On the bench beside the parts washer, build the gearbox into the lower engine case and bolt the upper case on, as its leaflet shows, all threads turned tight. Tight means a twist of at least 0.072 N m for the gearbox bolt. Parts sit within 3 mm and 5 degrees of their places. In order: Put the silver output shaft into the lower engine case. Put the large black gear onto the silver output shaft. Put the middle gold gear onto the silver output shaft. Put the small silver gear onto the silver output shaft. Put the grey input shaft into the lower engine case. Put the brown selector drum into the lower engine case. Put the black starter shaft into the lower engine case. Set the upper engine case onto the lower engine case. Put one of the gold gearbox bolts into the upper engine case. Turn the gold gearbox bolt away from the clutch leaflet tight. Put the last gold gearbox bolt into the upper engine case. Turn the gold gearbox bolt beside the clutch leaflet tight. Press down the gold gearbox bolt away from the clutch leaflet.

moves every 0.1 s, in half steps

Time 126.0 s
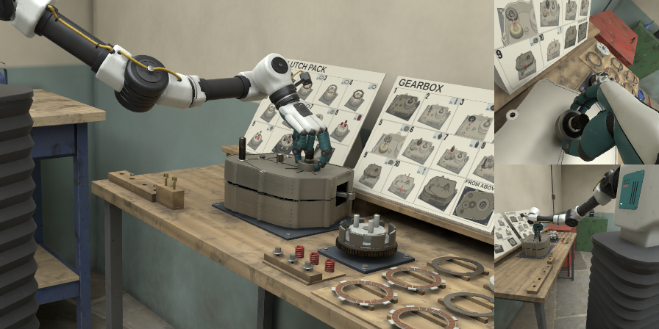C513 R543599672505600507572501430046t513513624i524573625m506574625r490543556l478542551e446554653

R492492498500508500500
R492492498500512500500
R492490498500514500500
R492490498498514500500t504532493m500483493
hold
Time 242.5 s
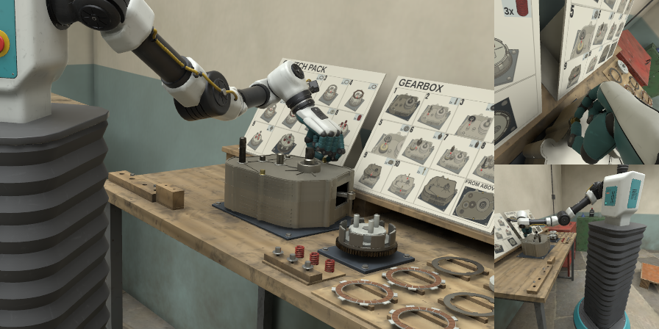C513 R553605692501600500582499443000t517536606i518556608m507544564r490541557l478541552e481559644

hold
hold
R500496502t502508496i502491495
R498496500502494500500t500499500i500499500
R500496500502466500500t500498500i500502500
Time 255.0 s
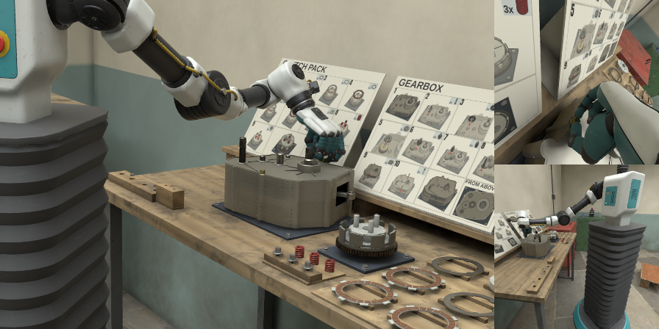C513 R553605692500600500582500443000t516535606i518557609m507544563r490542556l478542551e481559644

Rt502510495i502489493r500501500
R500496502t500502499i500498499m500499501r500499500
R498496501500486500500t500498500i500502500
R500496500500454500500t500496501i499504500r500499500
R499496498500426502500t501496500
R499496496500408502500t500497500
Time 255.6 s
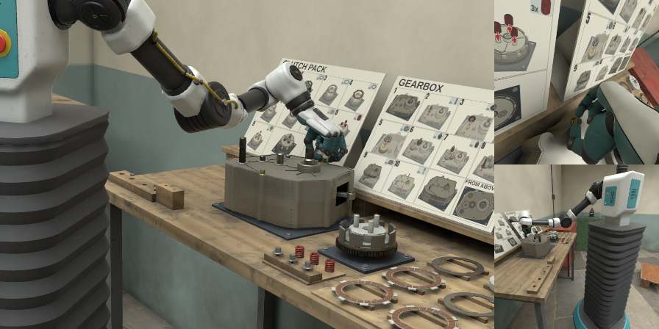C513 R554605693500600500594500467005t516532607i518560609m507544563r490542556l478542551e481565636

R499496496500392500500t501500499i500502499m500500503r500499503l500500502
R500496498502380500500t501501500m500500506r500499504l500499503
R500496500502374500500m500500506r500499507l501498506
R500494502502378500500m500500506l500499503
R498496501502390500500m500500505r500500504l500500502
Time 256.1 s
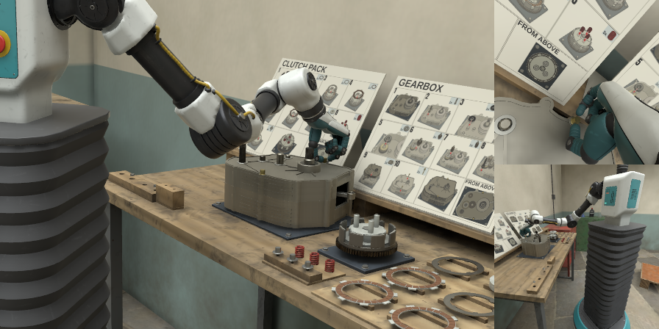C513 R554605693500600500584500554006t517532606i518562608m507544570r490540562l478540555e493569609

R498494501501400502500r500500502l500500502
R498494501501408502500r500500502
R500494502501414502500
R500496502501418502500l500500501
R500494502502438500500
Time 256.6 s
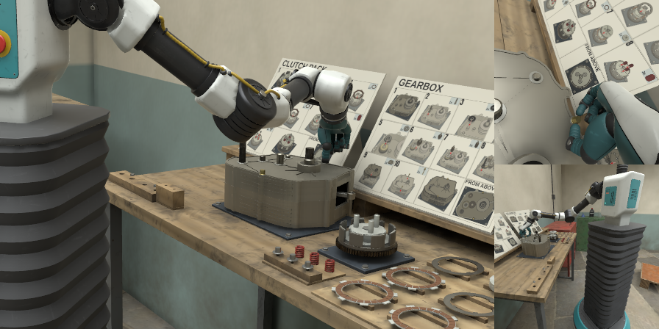C513 R554605693500600499510501600006t517532606i518563608m507544574r490540566l478540558e503558608

R498494501502468500500l501500501
hold
hold
Rl500499501
R497496497500498500500t501505500i501495500
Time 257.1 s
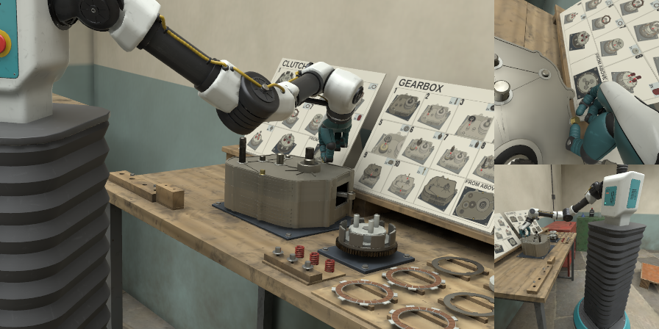C513 R554605693500600500495500600006t517532606i518563608m507544574r490540566l479539559e504556610

R496498499500486500500
R496498499500480500500t500504500i500494500
R496496501500496500500t500497500i500499499
R496496499500522500500t500504497i501494496m500500499r500500499l500501499
R497496497500550500500t501511493i502488492m500500497r500500497l501500497
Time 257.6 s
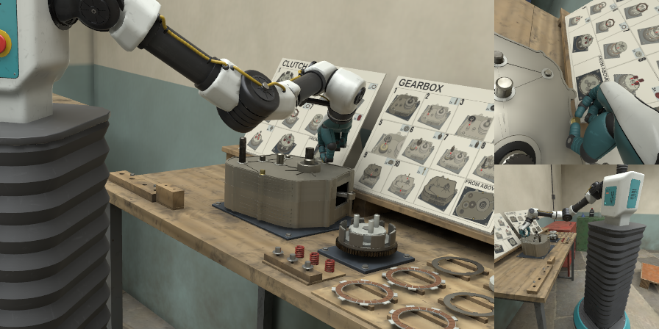C513 R554605694500600500493500600001t518534606i519557607m507544573r490540566l479539559e504556611

R497496497500570500500t502515491i503486491l501500497
R497496497500582498500m500500497r500500497l501501497
R497496497500586498500t502515492i503484491m500500497r500500497l501500497
R494496499500588500500m500500497r500500497l500500498
R494496499500594500500m500500497r500500497l500500498
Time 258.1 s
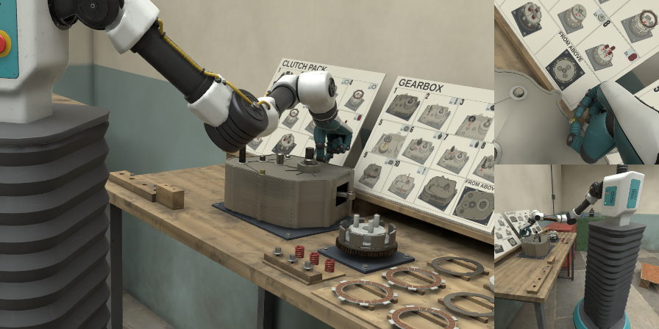C513 R554605693500600501558500581000t518536606i519556608m507544568r490540561l479539555e497565605

R494498500498608500500t502515491m500500497r500501497l500500498
R494498500498622500500
R494498500498628500500m500500497r500501498l500501498
R495498503498622500500
R495498503498610500500
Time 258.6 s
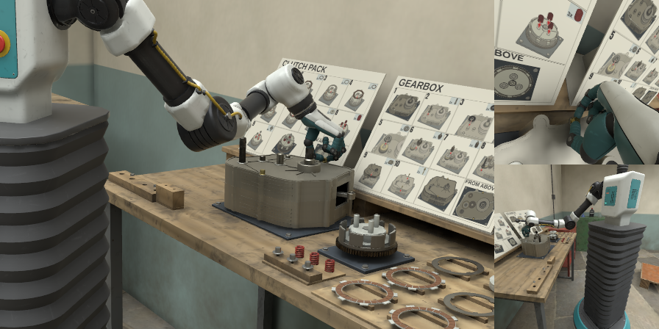C513 R554605692500600501600500493000t518535606i519556608m507544564r491541557l479540552e483569628

R497498505500596500500m500501499r499501499l500501499
R497496503500576500500
R497496503498542501500
R499496504498516501500
hold
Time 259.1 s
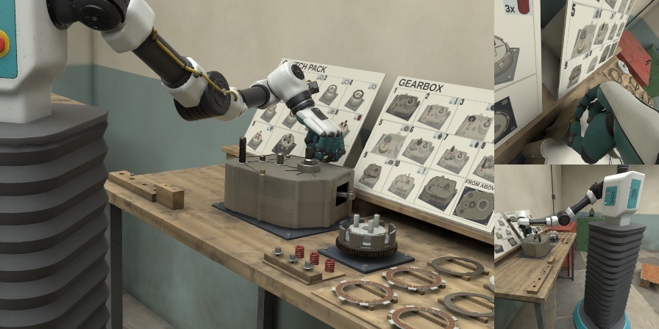C513 R553605692501600500582499443000t517536606i519556608m507545563r490542556l478541551e481559644

hold
R498496501t502513492i502487491r500501500
R498496501500494500500t501506497i501494497
R498496501500464502500t500499500i500501500r500499500
R500498502501434502500t500497500i500503500r500499500
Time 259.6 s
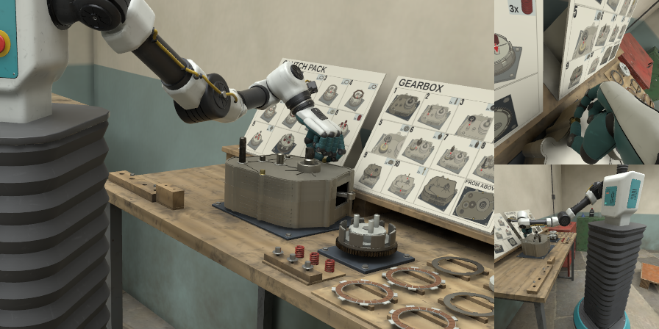C513 R553605692501600500584499446000t517535606i519556608m507545563r490543556l478541551e481561642

R500498498501412502500t500495502i499504500
R499496496500396500500i500503500
R499496498500382500500t500500499i499503500m500499502r500500502l500499501
R498496500500374500500t500501499m500499506r500500504l500499503
R500494500500376500500r500499503l501498504
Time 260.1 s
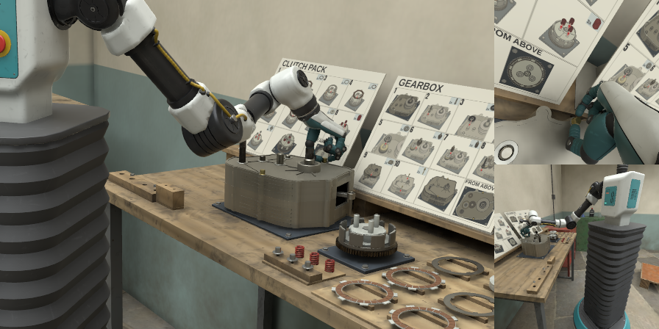C513 R554605693500600500592500538006t517532607i518561608m507544566r490541558l478540552e488571616

R500494502502386500500m499500506r500499506l501499505
R498494501501396502500m499500506
R498496501501406502500r500500504l500500503
R500496502502412500500m500500502r500500502
R500496502502418500500m500500501r500500502l500500502
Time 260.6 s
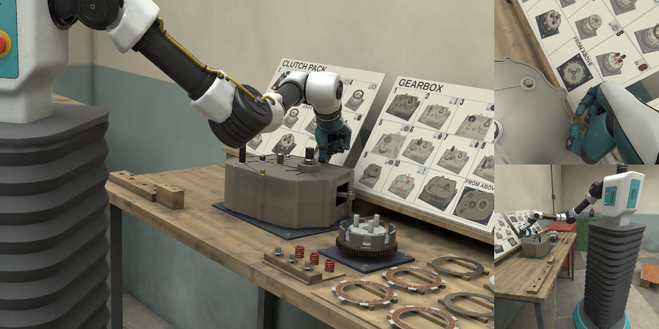C513 R554605693500600500528500596006t517532607i518562608m506544573r490540565l478539558e501561605

R498494501501430502500
R498494500501460502500
hold
R497496497500498500500
hold
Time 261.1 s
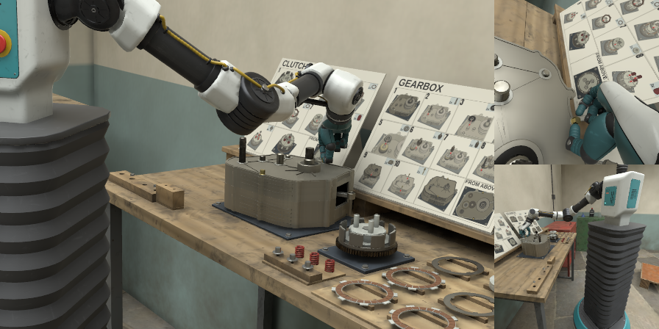C513 R554605693500600500496500600006t517532607i518562608m506543574r490540566l478539559e503557610

hold
Rt500504500i500496500
Rt500505500i500495500
R498496500500506500500i500494500
R496496499500516500500t501498500i501494500
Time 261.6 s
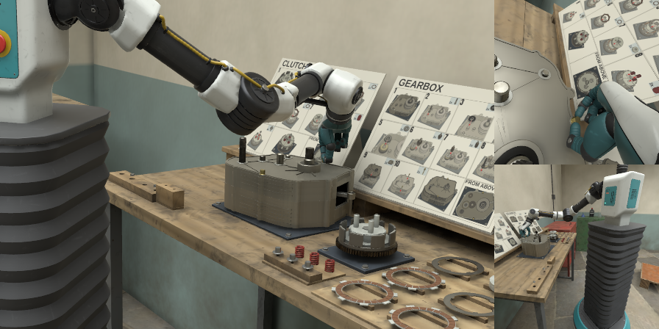C513 R554605693500600500498500600001t517534607i518558609m506543574r490540566l478539559e503557610

R497496497500540500500t501501498i501496498
R497498495500566500500t501508494i502491493m500500498r500500498l501500498
R497498495500580500500t502515491i503486489m500500497r500500497
R495496495500588498500t502515491i504485489m500500497r500500497l501500497
R495496497499594498500t502516492i504483489m500500497r500500497
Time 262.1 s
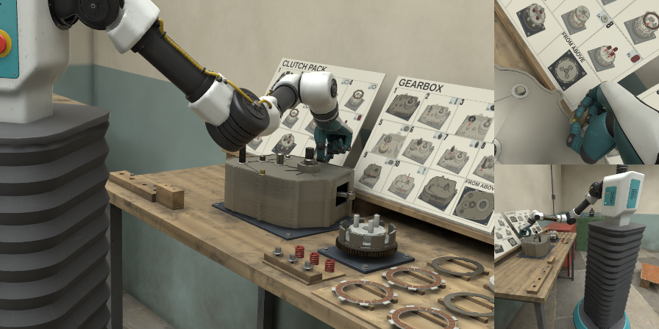C513 R554605693500600501556500583000t518535606i518557608m506544571r490540563l479539557e499564604

R495496497498602500500m500500497r500500497l501500498
R494496499500612500500m500500497r500500497l500500498
R496496499500620500500m500500497r500500497l500500498
R496496499498626500500
R496496501498620500500t502516491i504483488m500500497r500501497l500501498
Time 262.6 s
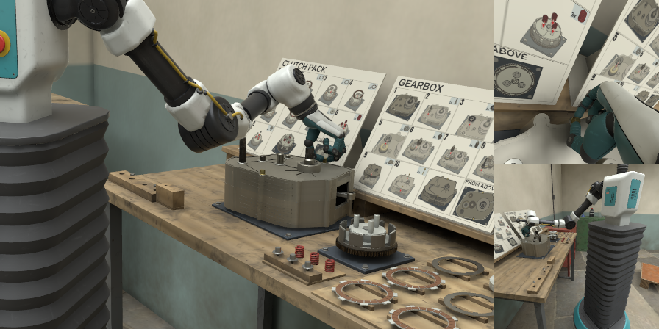C513 R554605692499600501600501497000t518535606i518557609m506544566r490540559l479539554e485570623

R496496501498604500500
R498496501498594500500
R498496501498568500500m500501498r500501499l500501499
R497496503498534500500
hold
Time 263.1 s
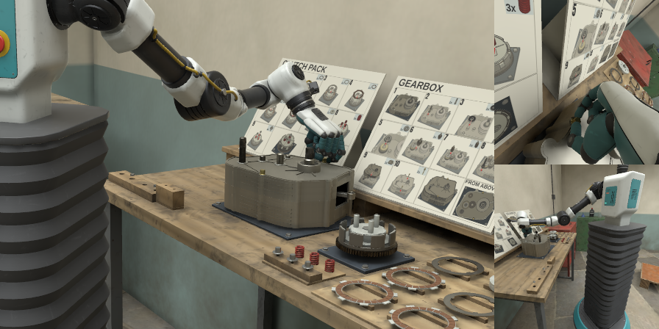C513 R553605692500600500582499443000t517535606i518557609m506545563r490542557l478541551e481559644

Rr499501499l500501499
R500496502
Rt502511494i503487492
R498496501t501503499i501496498r501500500l500499500
R498496500502492500500t500499500i500501500r501499501l500499501
R498496500502462500500t500496501i500504500
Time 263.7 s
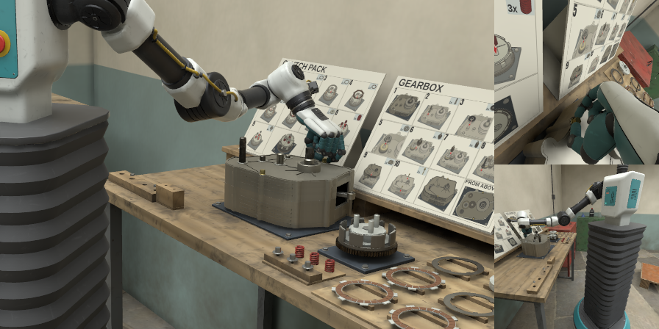C513 R553605693500600500583500444001t517535606i518558609m506545563r491542556l478541551e481559644

R499496498500432500500t500496501
R499496496500412500500t500497500
R501496496500394500500t500500499i499502499m500499505r500499502l500500502
R500496498500380500500t501501499m500498507r500499506l501499503
R500496500500374500500t501501500i500501499m500499507
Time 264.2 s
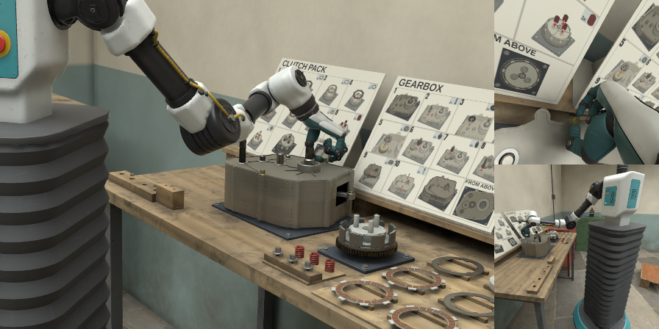C513 R554606692500600500598500520006t517532606i518562608m506543567r491540560l478541553e486571620

R498494501502376500500m500500506l501498504
R498494501501390502500m500500502r499500502
R498494501501402502500m500500502r499500502l501499503
R499496504501410502500m500501502r500500502l500500502
R500496502502414500500r500500502
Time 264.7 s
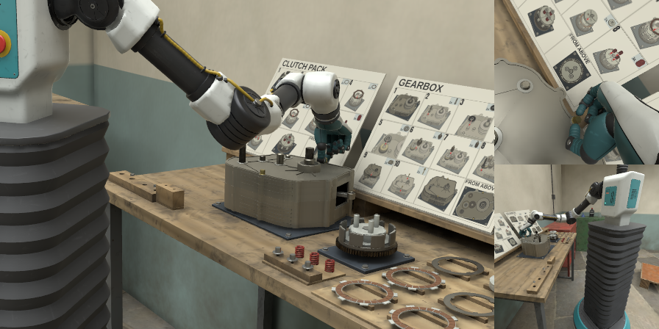C513 R554606693500600499541501591006t517532606i518562608m506543573r490540565l479539558e499563605

R500494502502418500500l500500501
R498494500501430502500
R498494500501460502500
hold
hold
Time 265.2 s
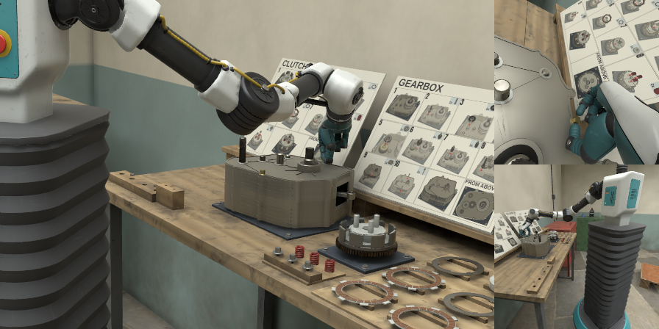C513 R554605693500600500496500600006t517532606i518562608m506544574r490540566l479539559e503557610

R496496499500496500500t500503500i500497500
R496496499500494500500t500505500i500495500
R496496499500500500500
R498496500500514500500t500501500i501495500
R498496500500540500500t500499499i500497499
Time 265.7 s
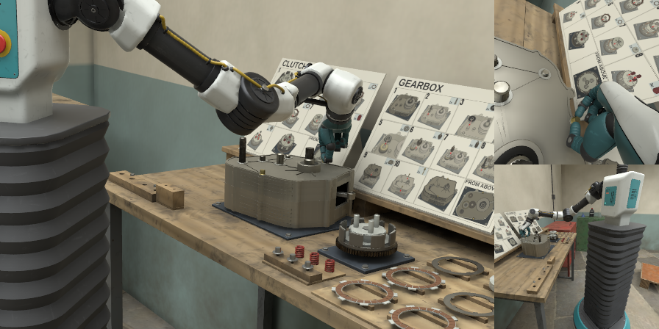C513 R554605693500600500497500600001t518535607i518558608m506544574r490540566l479539559e503557610

R497498497500564500500t501506495i502492495m500500498r500500498l500501499
R495498497500578500500t502514491i503487491m500500497r500500497l501500497
R495496497500584498500t502515491i503486490m500500497r500500497l501501497
R495496497500590498500t502516492i503484490m500500497r500500497
R494496499500598500500m500500497r500500497l501500498
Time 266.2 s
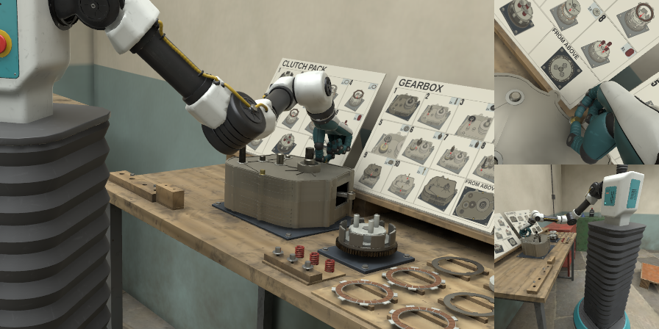C513 R554605693500600501565500576000t518536606i519558608m506544570r490540562l479540556e497565605

R494496499500610500500m500500497r500500497l500500498
R494496500498620500500m500500497r500500497l500500498
R495498503498626500500
R495496503498622500500m500500497r500501497l500501498
R495496505498608500500
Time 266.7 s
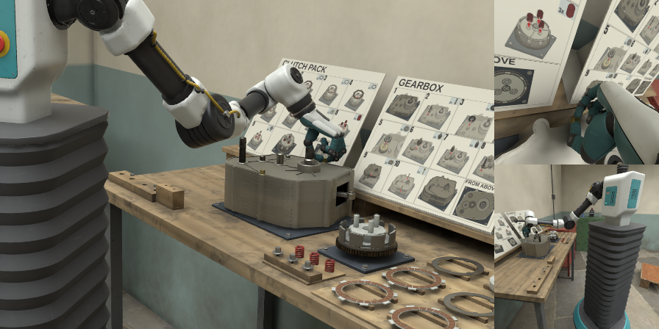C513 R554605692500600501599500483000t517536606i520557608m506544565r490541558l479540552e483569628

R497496505498594500500i502484489m500500497
R499496504498576500500m500501498r500501499l500501499
R499496504498542500500
R499496504500516502500
Rt504516490r499501499
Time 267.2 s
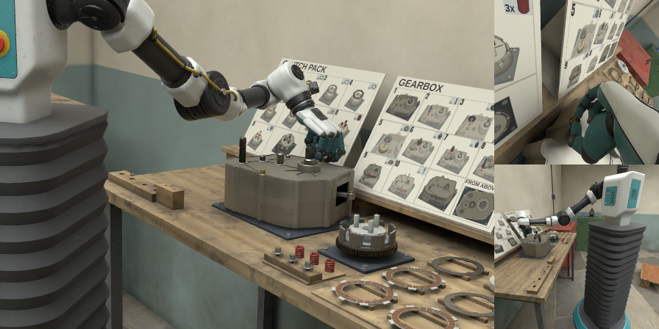C513 R553605692501600500582499443000t516536606i519556608m506545563r490542557l478541551e480559644

hold
Rt503514492i502488492
R500496502t501506497i501495497
R498496501500496500500t499499500i500501500r501500500
R498496500500470500500t500497500i500503500
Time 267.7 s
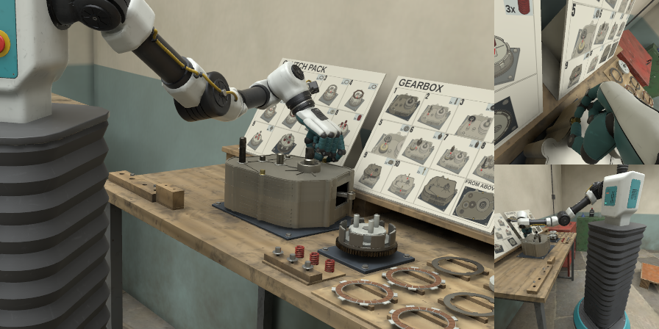C513 R553605693501600500582499443001t516535606i519556608m506545563r490542556l478541551e481559644

R498496500500438502500t500496501i500504500
R499498496500416502500
R499496496500400500500t500499500i499503500m500499503r500499502l500499501
R499496498500386500500t501501499m500499507r500497503l501497503
R500494500500374500500t501501499m500498507r499499506l500498505
